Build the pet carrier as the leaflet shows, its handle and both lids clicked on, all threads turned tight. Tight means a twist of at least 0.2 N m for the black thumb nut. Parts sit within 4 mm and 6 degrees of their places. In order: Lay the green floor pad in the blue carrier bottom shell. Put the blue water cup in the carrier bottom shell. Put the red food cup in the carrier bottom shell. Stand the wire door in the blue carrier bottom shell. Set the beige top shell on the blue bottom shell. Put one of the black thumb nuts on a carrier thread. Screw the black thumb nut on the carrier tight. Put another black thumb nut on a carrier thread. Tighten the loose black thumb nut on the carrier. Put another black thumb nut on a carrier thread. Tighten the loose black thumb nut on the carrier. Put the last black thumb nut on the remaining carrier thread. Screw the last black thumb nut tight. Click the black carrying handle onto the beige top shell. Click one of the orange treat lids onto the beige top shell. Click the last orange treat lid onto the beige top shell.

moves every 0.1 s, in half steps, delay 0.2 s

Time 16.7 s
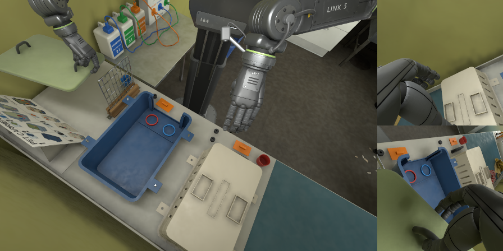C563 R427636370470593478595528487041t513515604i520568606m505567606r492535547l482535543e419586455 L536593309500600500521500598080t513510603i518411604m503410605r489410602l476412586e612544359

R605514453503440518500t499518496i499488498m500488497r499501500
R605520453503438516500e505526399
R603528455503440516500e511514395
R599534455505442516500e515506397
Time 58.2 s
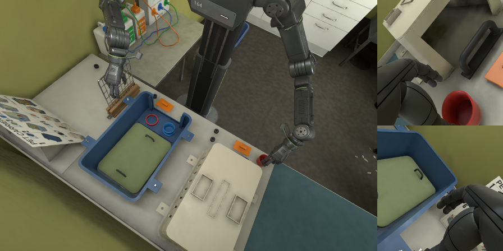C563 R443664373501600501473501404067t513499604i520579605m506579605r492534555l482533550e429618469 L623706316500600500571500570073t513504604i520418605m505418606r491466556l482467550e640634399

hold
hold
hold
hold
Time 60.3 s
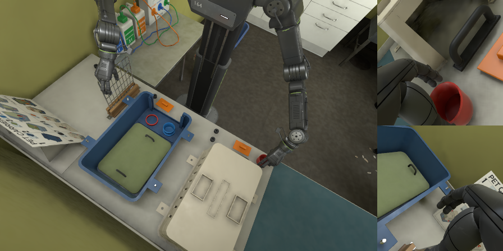C563 R438664375501600501473502404067t513499604i520579605m506579605r492534555l482533550e428617471 L623717316500600500571500570073t513504604i520418605m505418606r491466556l482467550e633639395

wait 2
Lt500494500i500505500m500505500
Lt500488500i500511500m500511500
Lt500488500i500511500m500511500
Lt500497500i500501500m500503500
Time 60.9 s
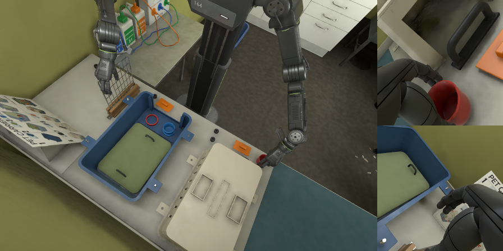C563 R438664375501600501473502404067t513499604i520579605m506579605r492534555l482533550e428617471 L623717316500600500571500570068t513501605i520421606m505420606r491466556l482467550e633639395

Lt500495500i500501500m500502499r500500499l501500499
Lt500489500i500504500m500504499r500500497l501500498
Lt500484499i500507500m500507499
Lm500507499l501500498
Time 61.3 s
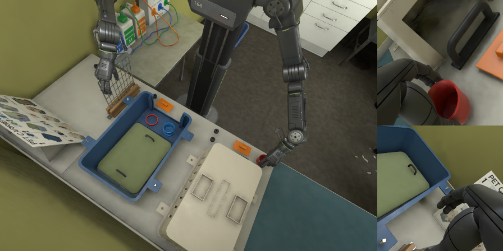C563 R438664375501600501473502404067t513499604i520579605m506579605r492534555l482533550e428617471 L623717316500600500571500570054t513494605i520426606m505426605r491466555l482467550e633639395

L500494502t501485499i499508500m500509499r500500498l501500498
L500484502r500500498
L496462502r500500498l500500498
L490436505t501485498r500500498l500500498
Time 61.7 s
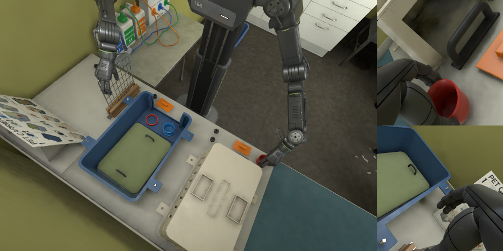C563 R438664375501600501473502404067t513499604i520579605m506579605r492534555l482533550e428617471 L623717316500600500571500570052t512492605i520427606m505427605r492466552l483467547e634638395

L473412512500502500500
L449396522500504500500r500500498l500500498
L422392531500506500500
L398396539500506500500
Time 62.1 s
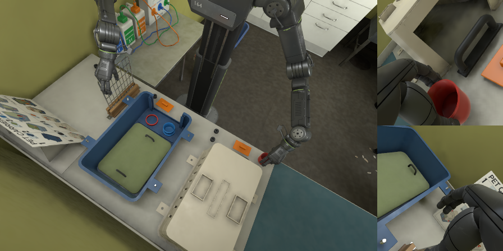C563 R438664375501600501473502404067t513499604i520579605m506579605r492534555l482533550e428617471 L620706317500600500572500570052t513492605i520428606m505427605r492466550l482467545e641634400

L381406544500506502500r500499498l500499499
L369416547500506502500
L363428549500508502500
L359438552500508502500
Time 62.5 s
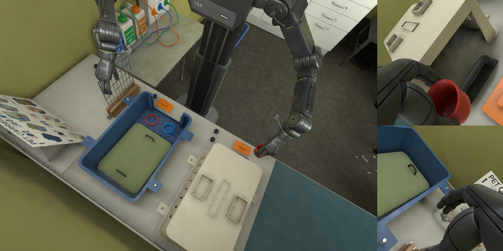C563 R438664375501600501473502404067t513499604i520579605m506579605r492534555l482533550e428617471 L604690322501600500574500568052t513492604i520428606m505427605r492466548l482467544e646630405

L357446554500508502500
L353452554500508502500
L351462554500508502500
L349470554500508502500e426558475
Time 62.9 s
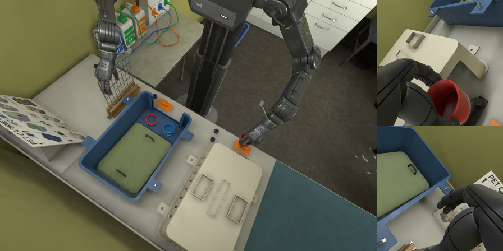C563 R438664375501600501473502404067t513499604i520579605m506579605r492534555l482533550e428617471 L578679332501600500577500564052t513492604i520428606m505427605r492465548l482466543e642633404

L349482554500508502500e410564476
L349490554500508502500
L347498555500508502500
L347502555500508502500
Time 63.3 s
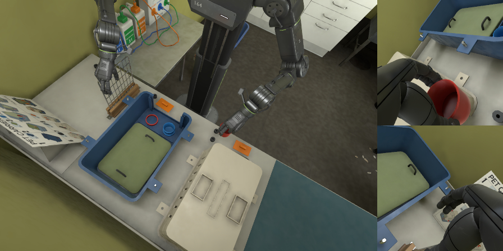C563 R438664375501600501473502404067t513499604i520579605m506579605r492534555l482533550e428617471 L553676341501600500580500560052t513492604i520428606m505427605r492465548l482466543e629643400

L347504555500508500500
L350504556500508500500
L350506556500508502500
L352510556500508502500
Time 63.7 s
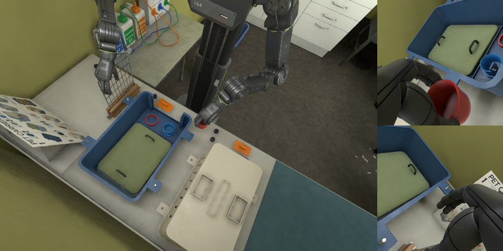C563 R438664375501600501473502404067t513499604i520579605m506579605r492534555l482533550e428617471 L527677350501600500582499557052t513492604i520428606m505427605r492465548l482466543e609652398

L355522554500508502500e392510481
L361540552500508502500e415494454
L375566547500508502500e430486443
L388590540e432484451
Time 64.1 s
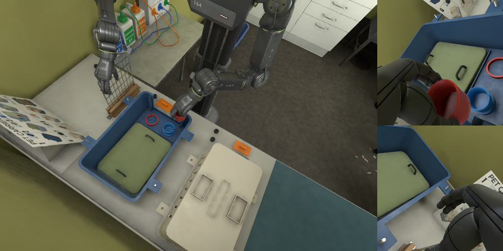C563 R438664375502600501473502404067t513499604i520579605m506579605r492534555l482533550e428616471 L505679358501600500584499554052t513492604i520428606m505427605r492465548l482466543e590655395

L402604535500506502500e428490479
L412606532e424494503
R504498502 L428594529500504502500
L446572524
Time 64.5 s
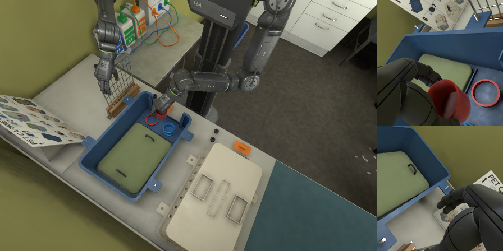C563 R438664375502600501473502404067t513499604i520579605m506579605r492534555l482533550e428617471 L484696365501600500586499550052t513492604i520428606m505427605r492465548l482466543e578653390

L469546514500502502500
L486524507
hold
hold
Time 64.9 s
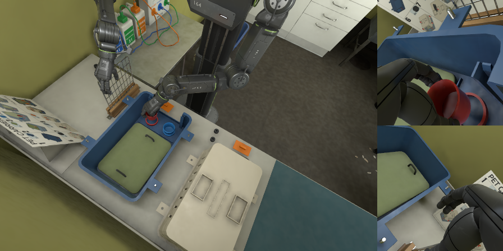C563 R438664375502600501473502404067t513499604i520579605m506579605r492534555l482533550e428617471 L476705368501600500587500549052t513492604i520428606m505427605r492465548l482466543e570652392

hold
Lt502485498r500499499l500499500
hold
hold
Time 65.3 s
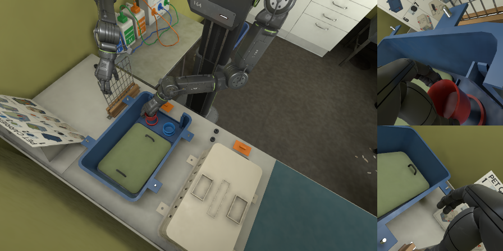C563 R438664375502600501473502404067t513499604i520579605m506579605r492534555l482533550e428617471 L476706368500600500587500549052t513492604i520428606m505427605r492465547l482466543e570652393

L504498500
L506498498
hold
hold
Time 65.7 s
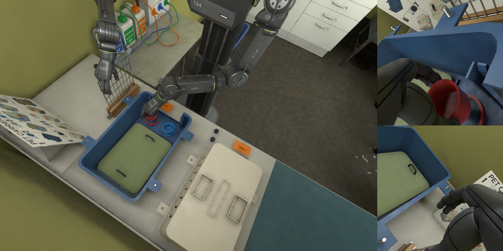C563 R438664375502600501473502404067t513499604i520579605m506579605r492534555l482533550e428617471 L476706368500600500587500549052t514492604i520427606m505427605r492465547l482465543e570652393

hold
L504508502
L506518502502500502500
L506534502504500502500
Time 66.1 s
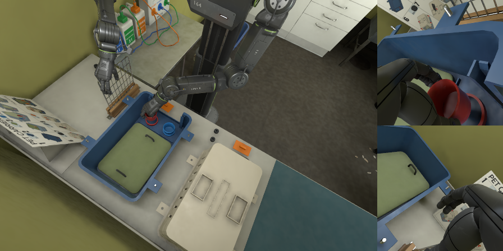C563 R438664375502600501473502404067t513499604i520579605m506579605r492534555l482533550e428617471 L477706368500600500587500549052t514492604i520427606m505427605r492465547l482465543e571652392

L506542502t500485499r499499500
L504542502502500502500
L504536502
L502528500
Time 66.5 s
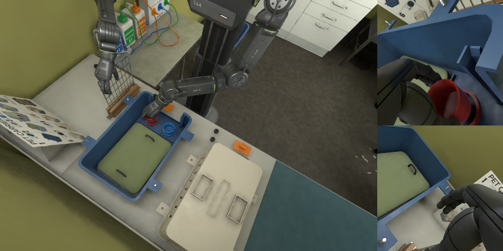C563 R438664375502600501473502404067t513499604i520579605m506579605r492534555l482533550e428617471 L477712368500600502587500549052t514492604i520428606m505428605r491464547l482465543e570652393

L502520500
hold
hold
hold
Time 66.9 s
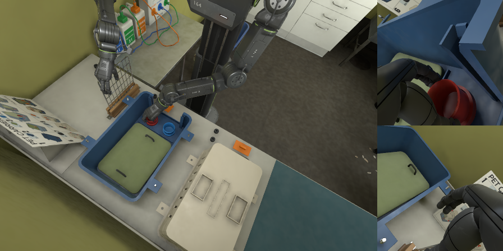C563 R438664375502600501473502404067t513499604i520579605m506579605r492534555l482533550e428617471 L477716368499600502587500549052t513492604i520428606m505428605r491464547l482465543e569652394

hold
Ri500501500
Rt500498500i499503500m499502500r500499504l500499501
Rt500494500i498507500m499505500r499499520l501497511
Rt500491499i498509499m498509500r497523543l499508532
Rt500492499m498509500r497548542l495535539 Lt499485498
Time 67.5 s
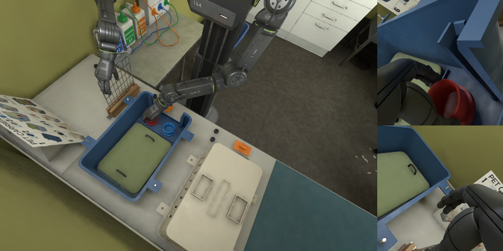C563 R438664375502600501473502404072t513497604i519582605m505581605r492532562l482531553e428617471 L477716368499600502587500549052t513492604i520428606m505428605r491464547l482465543e569652394

Rm499506500r499550526l493553525
Rr500533505
Ri500501500r501517498l499524496
Rr500509498l501509496
